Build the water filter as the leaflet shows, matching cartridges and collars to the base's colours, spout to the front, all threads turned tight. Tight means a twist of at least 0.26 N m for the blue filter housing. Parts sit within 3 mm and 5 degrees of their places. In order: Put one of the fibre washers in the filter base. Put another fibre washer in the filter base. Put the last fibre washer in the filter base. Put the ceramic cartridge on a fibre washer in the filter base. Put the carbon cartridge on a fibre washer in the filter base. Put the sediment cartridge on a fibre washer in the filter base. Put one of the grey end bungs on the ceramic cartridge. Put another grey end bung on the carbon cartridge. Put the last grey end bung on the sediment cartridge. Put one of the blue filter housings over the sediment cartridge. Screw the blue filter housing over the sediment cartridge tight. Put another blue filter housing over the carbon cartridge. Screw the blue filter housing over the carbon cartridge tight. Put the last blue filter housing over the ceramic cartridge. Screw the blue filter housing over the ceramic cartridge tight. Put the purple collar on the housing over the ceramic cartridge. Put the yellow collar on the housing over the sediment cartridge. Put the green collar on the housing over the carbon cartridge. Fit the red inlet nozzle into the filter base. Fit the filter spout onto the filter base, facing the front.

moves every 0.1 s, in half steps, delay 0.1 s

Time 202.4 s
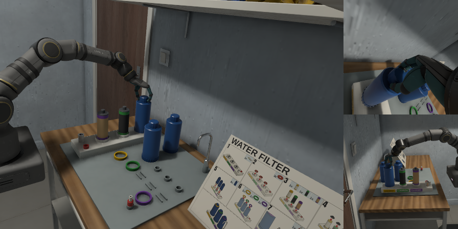C523 R478595519515599508597487477036t513515604i521564606m506563606e395542459

Rt498498500i500503500m500503500
Rt499492500i499506499m500507499
Rt499489500i499506499
Rt500488500
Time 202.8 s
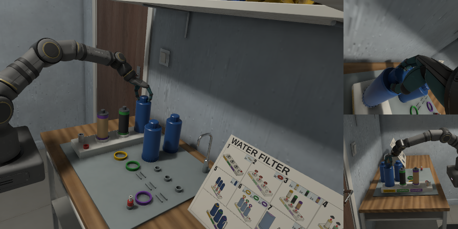C523 R478595519516598508596487477041t512514603i521568606m506568606e394542460

Rt500488501
R500504500t500489501m499500500
Rt500490501
R500506500497482499500t500491500i499499500
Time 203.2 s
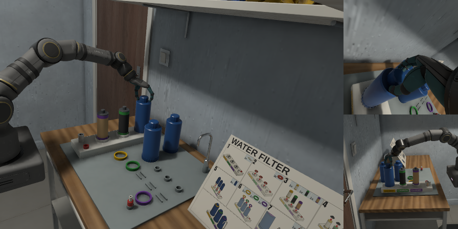C523 R478595519516598508596486476051t513508604i521572605m506572606e394542459

R500506500491444495500
R500508500485408491500
R499506498481386491500t499497499
R500506496481382491500t497499500
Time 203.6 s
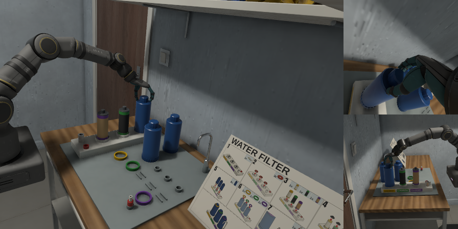C523 R478595519515598508599484502057t515502605i520571605m505572606e393536455

R501504497483384490500t497502500
R502500499485386489500t497504500
R504496500485388489500t497507500
R504492500485388489500t498507500
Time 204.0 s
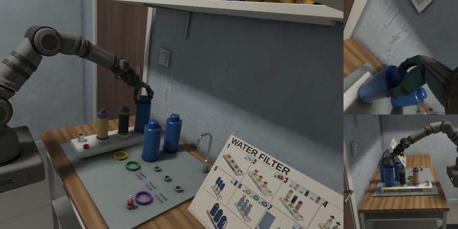C523 R477597519514599506574485566059t513500604i520571605m505572606e404529441

R504490500485384491500t499513501i500495500m500495499
R506490499487388490500t500514501i500494500m500494499
R508492499493418494500t500508501i500496500m500497499
R508496499t499503500i501503500m500503500
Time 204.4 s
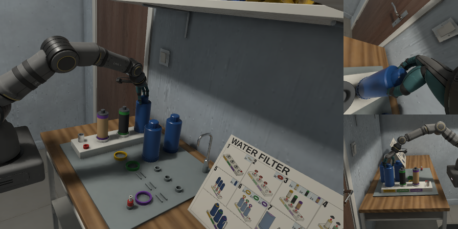C523 R477596519516599506516491598052t513504605i519568605m505569605e423538428

hold
Rt499498499i501497500m500497500
Ri500489500m500490500
Ri500488500m500488500
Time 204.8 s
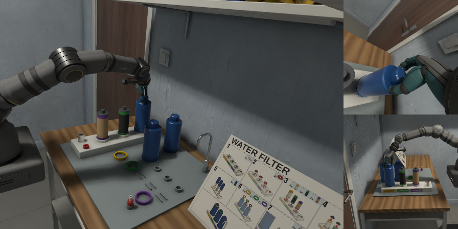C523 R478596519516598508497492600050t513508605i520570605m505570605e427543428

Rt499502500i500498500m500498500
Rt500515499i499496499m500498499
Rt502528496i498491498m500492497
R501500497500502500500t503536491i498484496m500486495
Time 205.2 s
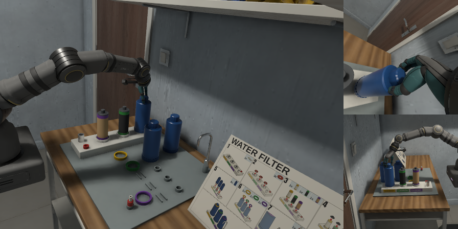C523 R478596519516598508497492600044t513508604i521564606m505564605e427543428

R500500500503516501500t503534491
R500502500506536504500t503535490i498480495m500483494
R500502500511554504500t503531489m500483494
R502502499511566506500m499482494
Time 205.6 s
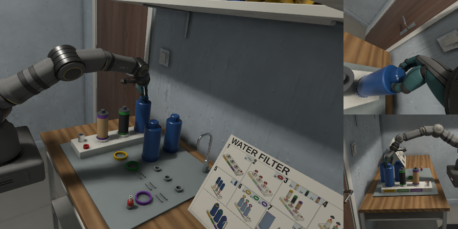C523 R478596519516598507505492600034t511517604i521564605m505564605e425540428

R502504499513572505500t506531489m499482494
R504504498513576505500
R504504498515576504500t509530489
R504504498516576506500
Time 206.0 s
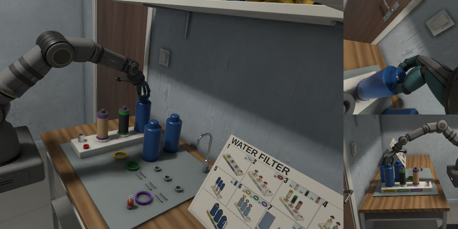C523 R477596519515599506544488589033t508518603i522563605m505564605e415532432

R504504498518576506500t510530490i496481495
R506504498517572504500
R504502500513552499500
R504502500507528497500
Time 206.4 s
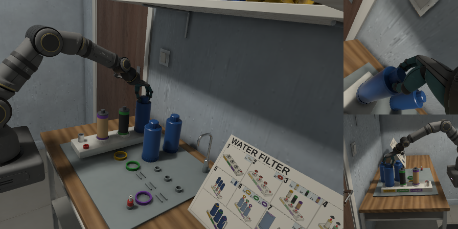C523 R477596519514599507578485560034t510518603i521564606m505565606e402529443

hold
hold
hold
R504504500506520498500
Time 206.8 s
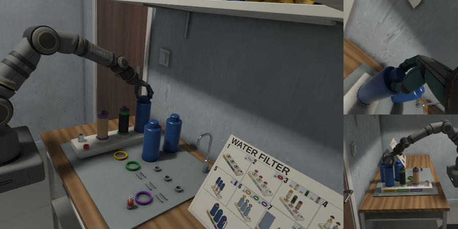C523 R478595519514599507585484550034t513518603i520564606m505564606e399530446

R504504500508536499500
R503504501508534499500
hold
Rt505529490i498479494
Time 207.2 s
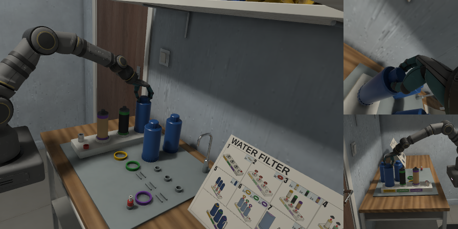C523 R478595519514599507592485537034t513518603i520564606m505564606e396531449

hold
hold
R503502501506520498500
R503502501508536499500
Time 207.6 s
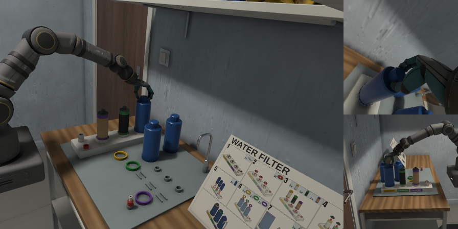C523 R478595519514599507593484534033t514518603i521564606m505563606e396531449

R503502501508536499500
hold
hold
R503502501500502496500
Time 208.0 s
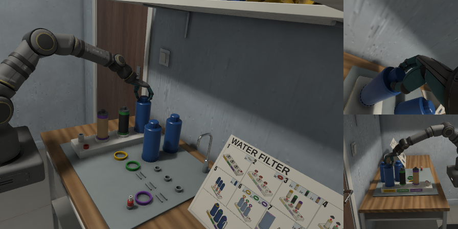C523 R478596519514599508597485517033t514517603i521564606m505563605e394534453

hold
Rt503529490
R503502501501504497500
R503502501504518498500
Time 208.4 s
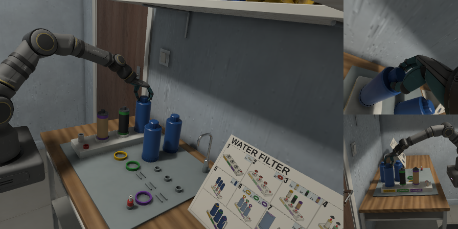C523 R478596519515599507597484517033t514517603i521564606m505563605e393534453

R503502501506534499500
R503502501506532499500
hold
hold
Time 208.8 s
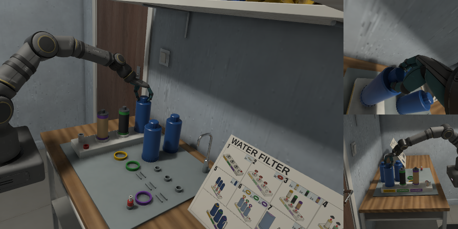C523 R478596519514599507599485502033t514517603i521564606m505563605e393536456

hold
R503502501504520498500
R503502501506536499500t502530490
R502502499506534499500
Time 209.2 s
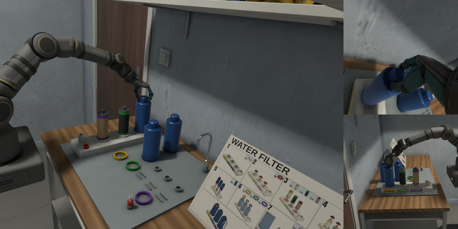C523 R478596519514599508599486495033t514517603i521564606m505563605e393537457

R502502499504520498500
hold
hold
hold
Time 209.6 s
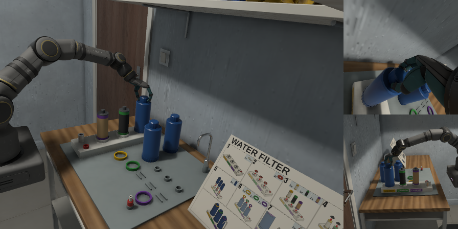C523 R478596519515599508598487483033t512517603i521563606m505563605e393541459

Rt503523494i497485496m500487495
Rt501508499i499495499m500495499
Rt500499500i500501500m500501500
Rt500499500m500501500
Rt500498500i500502500m500502500
Rt500498500i500502500m500502500
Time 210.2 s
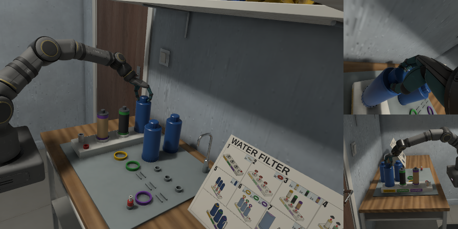C523 R478595519516598508597486482037t513515603i521565606m505565605e393541459

Rt500493500i500505500m500505500
Rt500490501i499507500m500507500
Rt500489501i499505500m501505500
Rt500489501
Rt500489501
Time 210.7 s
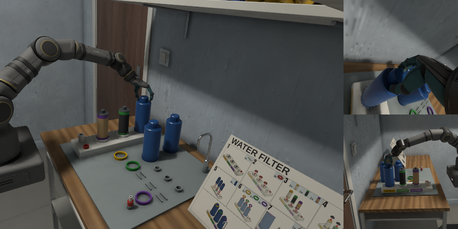C523 R478595519516598508597486482047t513511604i520572606m505571605e393541459

hold
R500506500500494500500t499491500
R501506502495466498500
R503504501489436494500t499495499
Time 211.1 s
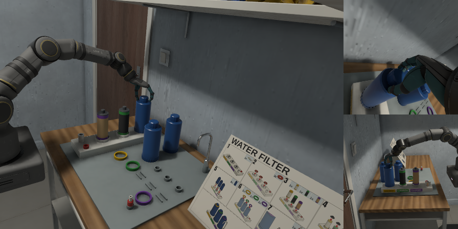C523 R478595519516598508598486483054t513505605i520572606m506571605e393541459

R499504498485412491500t499497499
R498504496483402492500
R500506496483398492500t497500500
R504500498485402491500t498503500
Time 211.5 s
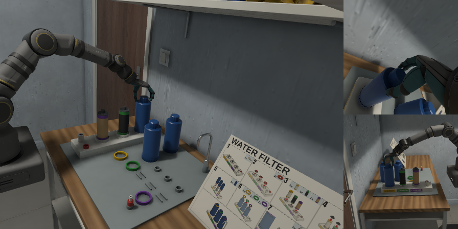C523 R478596519515599507595483526058t514501604i520572606m506571605e394533452

R504496498492430492500t498505500
Rt498507500
R503496501t497508500
Rt498503501i500499500m500497500
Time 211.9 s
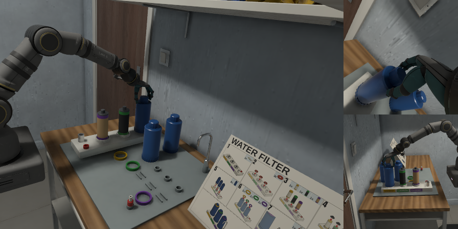C523 R478596519516598508574483565058t513501604i520572606m506571605e403529441

Rt499502501i500493500m500492500
Ri500489500m500488500
Rt500501500i500490500m500488500
Ri500498500m500500499
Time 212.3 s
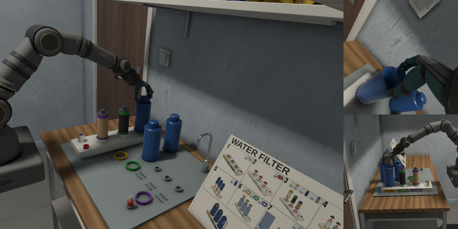C523 R478596519516598508573483566052t513501605i520566606m506565606e404529441

Rt500510500i499500499m500499498
R499502498500502500500t500513500i499500499m500499498
R499502498503520501500t500511500i500497499m500496499
R502500499506540504500m500495500
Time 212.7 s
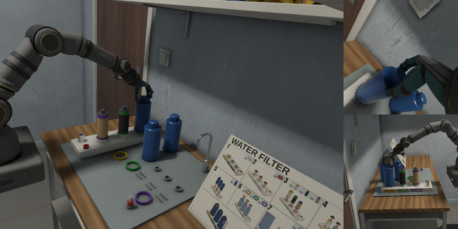C523 R478596519516598508573483566051t513502604i520565605m506565605e404529441

R503500501509556505500
R503500501511562504500i499496500m499494499
R502500499510564502500e462524549
R502500499510562502500
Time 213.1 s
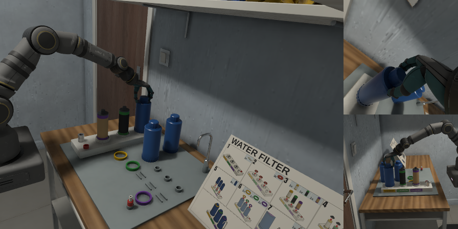C523 R478596519515599508589483543050t512502604i521565605m506565606e397530448

R502500499507544501500
R502500499504524500500
hold
hold
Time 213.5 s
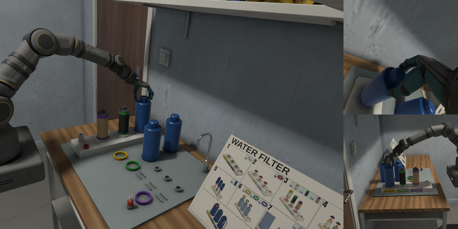C523 R478596519516598508597483516049t511502604i520564606m505564605e393534453

Rt503509501
R502500499502502499500
R502500499503518501500
R502500499505534502500
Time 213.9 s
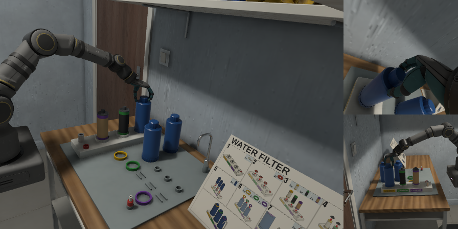C523 R478596519516598508597483515049t512502604i520564606m505564605e393534454

R502500499505532502500
R502500499504520500500
hold
Rt500510500i499496499
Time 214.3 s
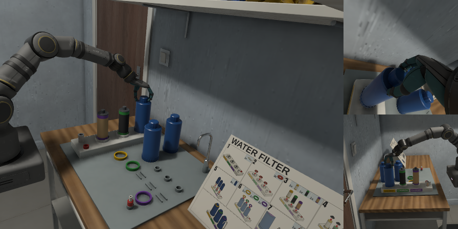C523 R478596519515598508599485499049t513503605i520564606m505564605e393537456

hold
R502500499500504500500t501512500i499495499m500494499
R502500499503520501500t501513500i500494499
R502502499505534502500t501514500m500493498
R500502500504532500500t501515499i499492499m500491498
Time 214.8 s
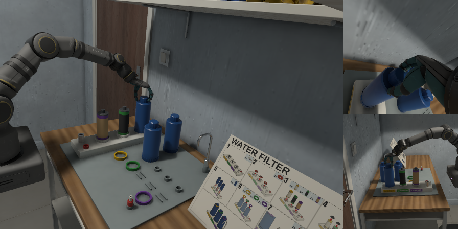C523 R478595519515599508599485495046t512505605i520564605m505563605e393538457

hold
Rt502516499i499492499m500491498
hold
Rt502517499i499491498m500490497
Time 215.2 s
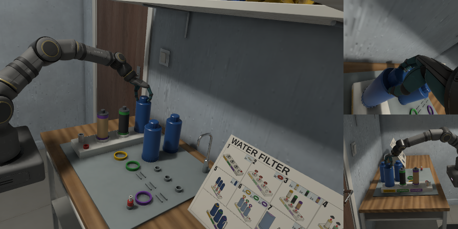C523 R478595519515598508597486481044t512506605i520563605m505563605e394541459

Rt502513499i499493499m500493498
Rt501505500i499498500m500498500
Rt500499500i500501500m500501500
Ri500502500m500502500
R502502499500500500500t500497500i500502500m500502500
Rt500497500i500502500m500502500
Rt500495500i500503500m500503500
Rt500495500i500502500m500502500
Rt500495500
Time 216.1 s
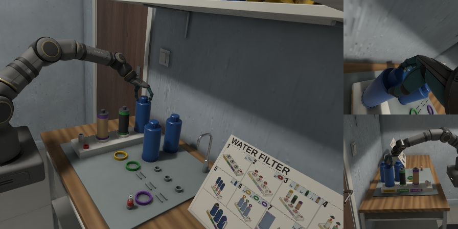C523 R478595519515598508597486481050t512504605i521567606m505567606e394541459

Rt500495500
Rt500495500
R500502500499492503500t500496499
R502498499498484505500
R504496498495472509500t500501500
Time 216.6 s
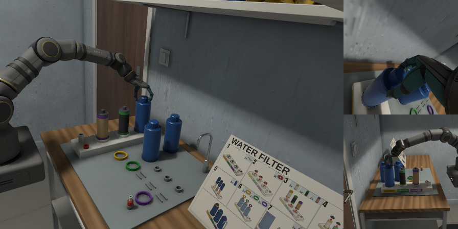C523 R478596519515599508597486482055t512499605i521567606m505567606e394541459

R504494498491464510500t500503501i500504500m500504500
R504496500488458514500t500506501m500505500
R504494500488456514500t501506500
R505494502489454511500t501506500
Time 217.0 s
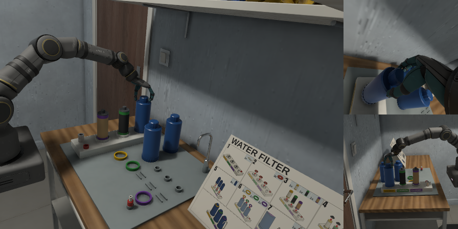C523 R478596519508600505600492501056t512501605i521570606m505570606e396538456

R504494500489454511500
R502496499492454506500
R502498499497452503500
R500498500500452500500
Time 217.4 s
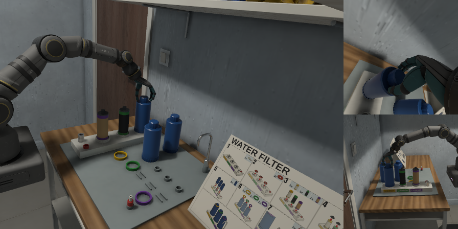C523 R478595519501600500596499528052t513506605i521571606m505572606e402537452

R502498499500452500500
R501498497500452500500
R501500497501452502500
R501500497501452502500
